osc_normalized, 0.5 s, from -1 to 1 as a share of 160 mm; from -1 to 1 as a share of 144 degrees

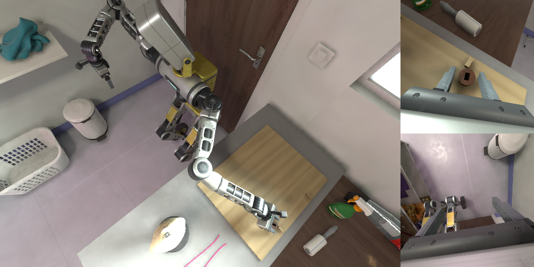R 327 -332 962, 0 0 -100, 0 -100 0, 110. L 128 803 835, -25 66 -71, 94 35 0, 52. Base. Camera 477 542 1827, -35 -30 -89, -75 66 8

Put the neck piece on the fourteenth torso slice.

[0.000, 0.000, 0.000, 0.000, 0.000, 0.000, -1.00, 0.001, 0.002, -0.033, 0.000, 0.000, 0.000, 0.78, 0.000, 0.000, 0.000]
